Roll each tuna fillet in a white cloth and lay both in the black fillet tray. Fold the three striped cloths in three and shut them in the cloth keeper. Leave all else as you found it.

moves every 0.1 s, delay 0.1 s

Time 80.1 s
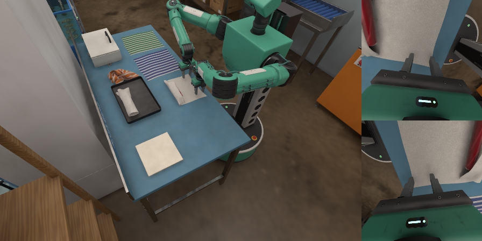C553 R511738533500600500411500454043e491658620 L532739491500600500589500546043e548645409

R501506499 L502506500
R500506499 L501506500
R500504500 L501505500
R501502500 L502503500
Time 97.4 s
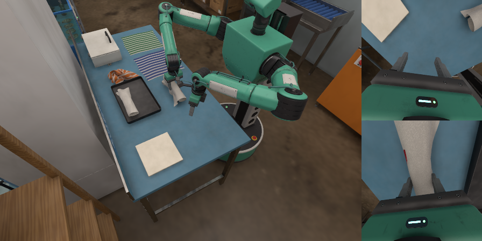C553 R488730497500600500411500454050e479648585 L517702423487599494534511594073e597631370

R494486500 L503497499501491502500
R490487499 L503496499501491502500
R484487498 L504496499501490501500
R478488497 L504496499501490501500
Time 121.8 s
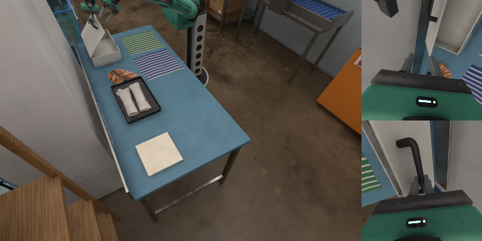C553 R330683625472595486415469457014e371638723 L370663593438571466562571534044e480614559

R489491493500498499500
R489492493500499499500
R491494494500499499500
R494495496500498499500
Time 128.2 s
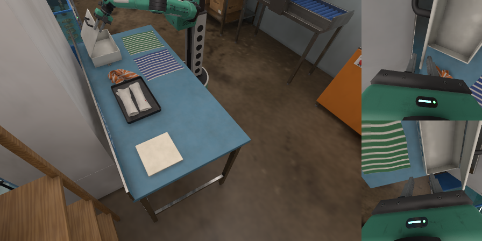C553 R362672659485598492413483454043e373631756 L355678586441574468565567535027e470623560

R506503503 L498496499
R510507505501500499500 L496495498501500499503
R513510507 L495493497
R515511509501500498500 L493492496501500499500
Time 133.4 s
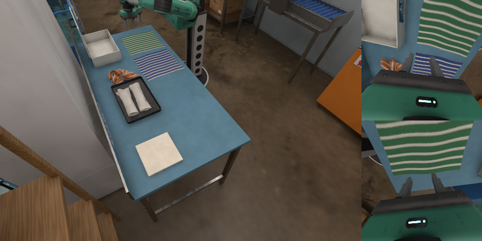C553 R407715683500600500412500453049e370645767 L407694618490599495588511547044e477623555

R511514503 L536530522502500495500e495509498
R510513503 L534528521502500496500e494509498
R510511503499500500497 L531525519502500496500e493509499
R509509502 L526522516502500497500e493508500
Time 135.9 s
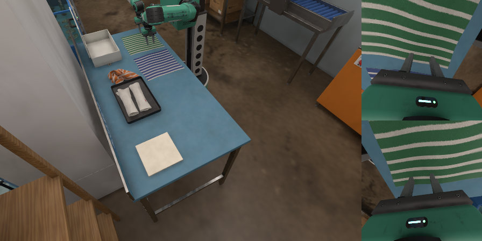C553 R415736686500600500410500456043e367658762 L438736636500600500590500544044e463640557

R501501500 L503503501
L502501500
hold
hold
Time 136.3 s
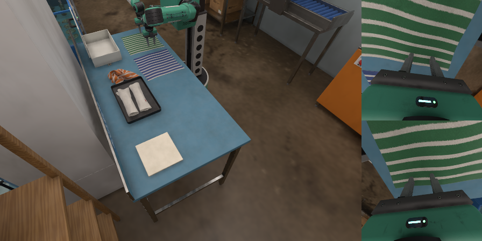C553 R415737686500600500410500457043e367658762 L439738636499600500590501543044e462641557

R501501500 L501501500
R501503500 L501503500
R501506500 L500506500
R501507500 L500507500
R501507500 L501508501
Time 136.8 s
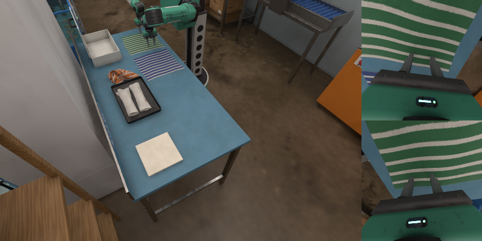C553 R415738686500600500410500457043e367660762 L439740636499600500590501543044e462642557

R501506501 L501507501
R501505501 L501505500
R501503500 L501503500
hold
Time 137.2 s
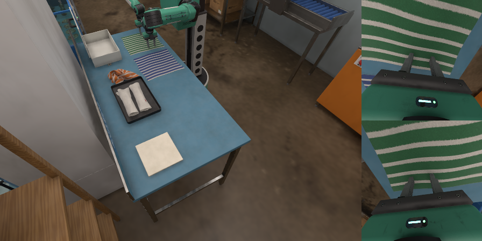C553 R415741687500600500410500457043e366662761 L439743636500600500590501543044e461644557

R501501500
L501502500500500500500
hold
R501501500500500500496 L501502500500500500494
R500501500 L500502500
R499501499500500500495 L499501499500500500496
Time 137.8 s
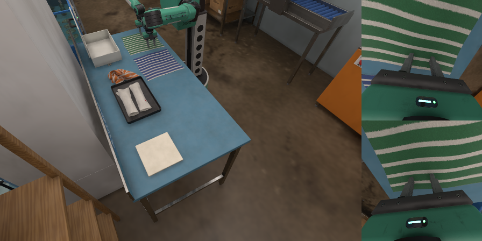C553 R415742687500600500410500457039e366662761 L439743636500600500590500543039e461644557

L499501499
R499501499500500500495 L498501499500500500495
R498501499 L498501499
R498501499500500500496 L498501499500500501496
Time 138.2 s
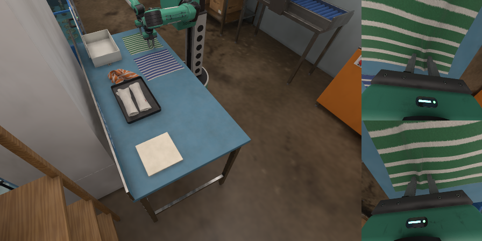C553 R415742686500600500410500457029e366662761 L438743636500600500590500543030e461645557

R498501499 L498501498
R498501499500501500496 L499501498500500500495
R498501499 L499501499
R498501499500500500495 L498501499500500500496
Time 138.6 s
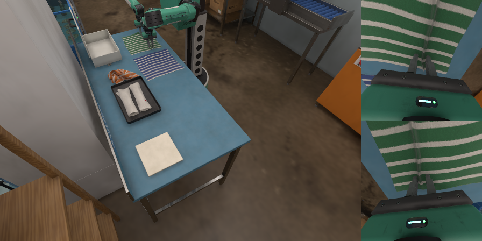C553 R414742686500600500410500457021e366662761 L437743635500600500590500543021e461645557

L498501499
R499501499500500500496 L498501499500500501496
R498501499 L498501499
R498501499500500500496 L499501499500500500496
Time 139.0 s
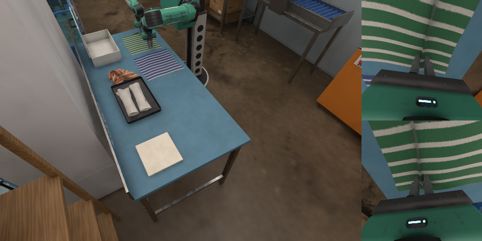C553 R413742685500600500410500457013e366662762 L436743635500600500590500543013e461645557

R498501499 L498501499
R498501499500500501497 L498501499500500500497
R498501499 L498501498
R498501499 L498501498500500500495
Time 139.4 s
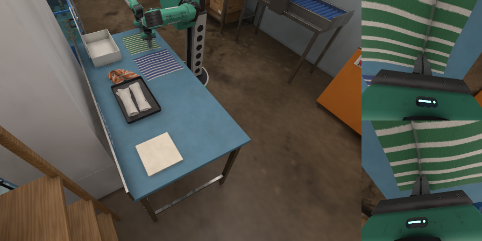C553 R412742685500600500410500457002e366662762 L435743635500600500590500543003e461645557

R498501499e500499500
R498501499e500497499 L499501499
L499501499
hold
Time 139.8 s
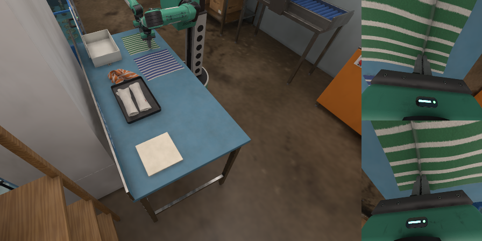C553 R411742685500600500410500457002e366661761 L435743634500600500590500543002e461645557

hold
R497496498 L499496499
R494490496500499500500 L497490498500499501500
R491483495500498500500 L495483497500498501500e507489498
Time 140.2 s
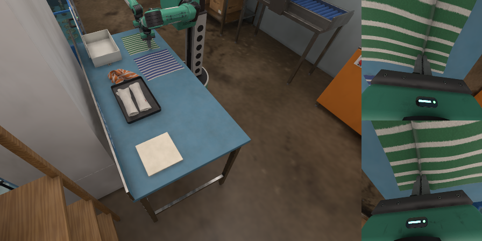C553 R411741684500600500410500457002e366660761 L434742634500600500590500543002e461644556

R489478495500498500500 L494478496500498500500e508485499
R486475494500498500500 L491474496500498500500e509485499
R484473493500498500500 L489472495500498500500e510486498
R484471492 L489472494e510487498
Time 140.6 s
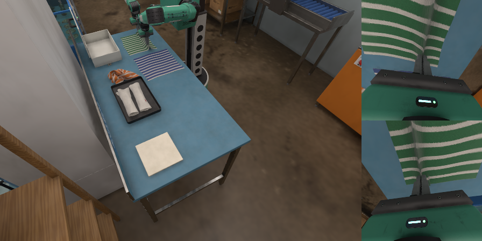C553 R405733682500600500411500455002e367655763 L431733632500600500589500545002e465639556

R484471492500499500500 L488471494500499500500e509487499
R483472492 L487471493
R482471492 L485470493
R481469491500500501500 L482469492
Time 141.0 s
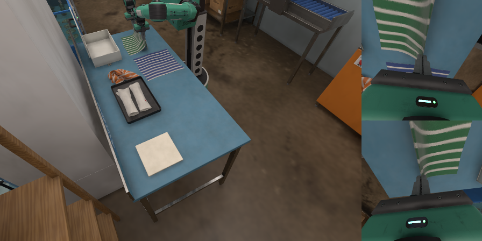C553 R398720679501600500412501453002e369649766 L425721630500600500588500547002e469633555

R479468491 L480467491
R478467492e503486499 L479467491e503489504
R478467492e503486498 L478467491e501488505
R478466491e503487496 L477466492e499490506
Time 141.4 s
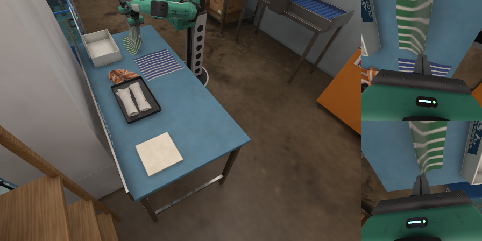C553 R389707675500600500412500453002e370644766 L416708626500600500588500547002e472628556

R479468491e502489494 L478468491e498492506
R479468491e502490494 L480468491e498492506
R479468492e502489493 L480468492e497492506
R479468492500500501500 L480468492499500501500e496492507
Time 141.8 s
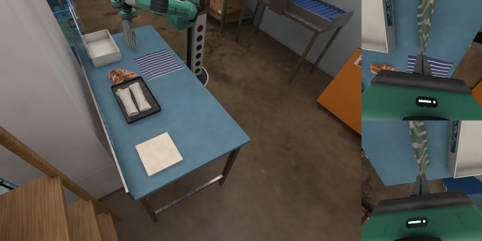C553 R379692671500600500412500453002e371638764 L406693622500600500588500547002e472624558

R479468492499500502500 L480467492e496492508
R480469491 L480469491499500502500e495492509
R480472491500500502500 L480472491e494494509
R480476491500500502500 L480476491499500502500e493495509
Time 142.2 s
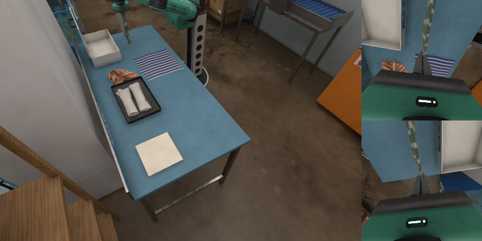C553 R369679668499600499412499453002e373633761 L396680619499600499588502547002e470620562

R480481491499500502500 L480481491e491498508
R479486490 L480486490499500501500e490500508
R478489490 L479490489499500501500e489502508
R477491489500500502500 L478492488499500502500e488503508
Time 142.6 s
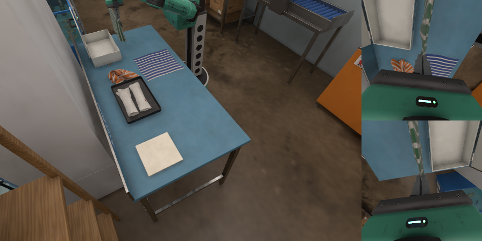C553 R360670664497600498412496453002e373630756 L387671615497600498588503547002e467618565

R477492488499500502500 L477492488e487504508
R479493488499500502500 L479493489499500502500e487503509
R480494489 L480494490e488503509
R483496491 L483495491
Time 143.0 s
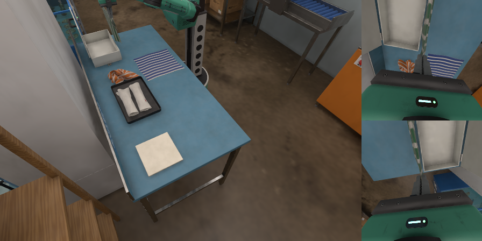C553 R350667659495600497412495453002e372629750 L377668610495600497588506547002e463619569

R487498493499500501500 L487497492499500501500
R490501495499500502500 L490501494
R492505495 L492506496
R494511496 L494511496500500501500
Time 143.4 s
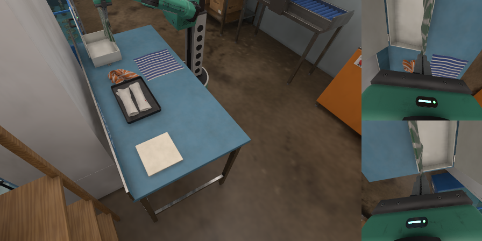C553 R343667656494600497412493453002e372630746 L370668607494600496588507547002e459620572

R494516496 L494516495
R495519497500500501500 L495520496500500501500
R495520497 L495520497e495509500
R496520498499500501500 L497519498499500501500
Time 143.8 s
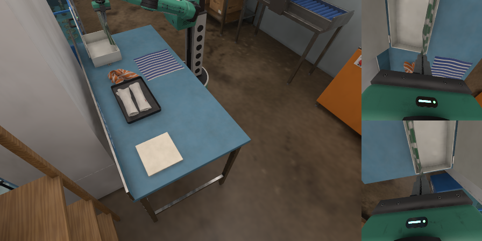C553 R340673654493600497412492453002e371633744 L367674605493600497588508547002e457624571

R498517498 L497517498
R499512499 L499513498
R500508499 L500508499500499501500
R501504500 L501504500
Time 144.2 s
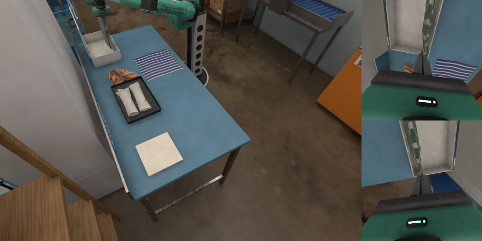C553 R338681653492600496412491453002e369637744 L365682604493600496588508546002e456627570

hold
L501499500
hold
hold
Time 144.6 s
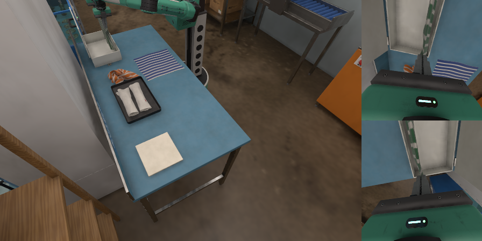C553 R338682653492600496412491453002e369637744 L365683604492600496588509547002e456628570

hold
hold
hold
hold
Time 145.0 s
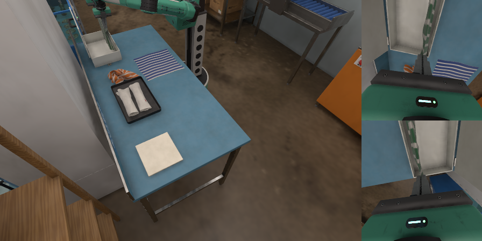C553 R338682653492600496412491453002e369637744 L365683604492600496588509547002e456628570

hold
hold
hold
hold
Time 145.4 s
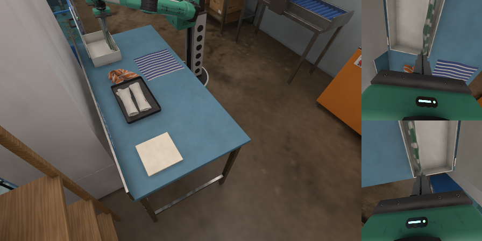C553 R338682653492600496412491453002e369637744 L365683604492600496588509547002e456628570

hold
R501504500 L501504500
R501509500 L501509500
R500514500500500501500 L501515499
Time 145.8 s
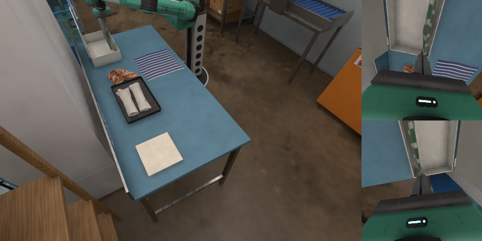C553 R338683653492600496412491453002e369638744 L365684604492600496588509547002e455628570

R500517500 L500517499499500501500e497507499
R500518499 L500517499e497506499
R500516500499500501500 L500516500500500501500e496508499
R499514499 L498514499500500501500
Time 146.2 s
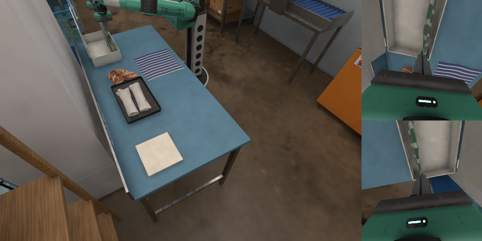C553 R337690652492600496412491453002e368641745 L364691603491599495588510547002e455630569

R497513498499500501500 L497513498499500502500
R494511497 L495511496
R493511496499500502500 L494512495
R491513494 L491513495499500501500
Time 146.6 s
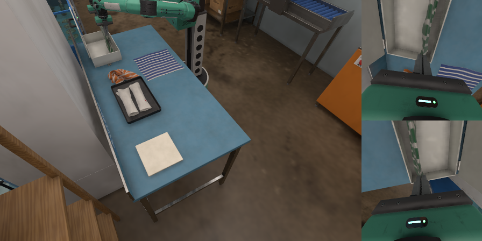C553 R335696652490599494412489453002e367644744 L363697603490599494588512547002e454633568

R490515494 L489514494499500502500
R487515493499500502500 L487515492499500502500
R486515491e499507487 L486516491499500502500
R486515491499500502500 L486515491499500502500
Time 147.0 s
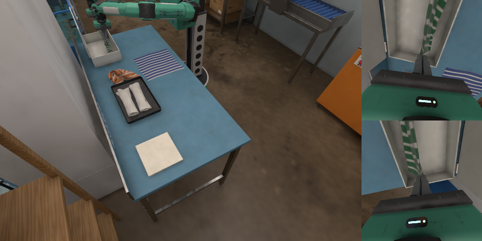C553 R330703649488599493413486453002e366647741 L357704600488599494587514546002e451638569

R487514492 L486515492499500502500
R487514493 L487514492e489511509
R487514493500500501500 L487514492
R487514492499500502500 L487514493
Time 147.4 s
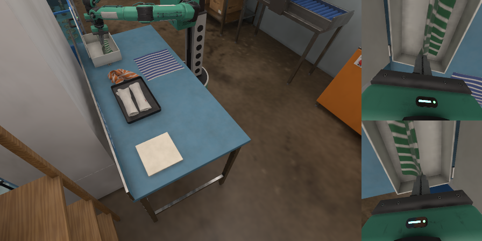C553 R324710645487599493413485453002e366651736 L351711596486599493587516546002e447643572

R488514493 L488514493499500501500
R489513494 L489513493499500502500
R490510494 L490510494
R493507495 L493508495
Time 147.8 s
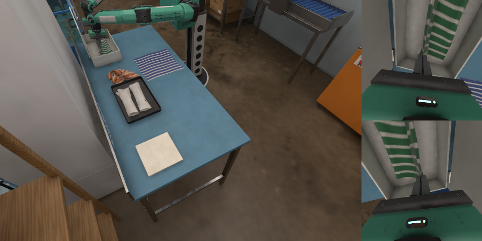C553 R318716642485599492413483454002e366655731 L345717593485599492587517546002e443648575

R496504497 L496504497
R499501499500500501500 L499501499
hold
hold
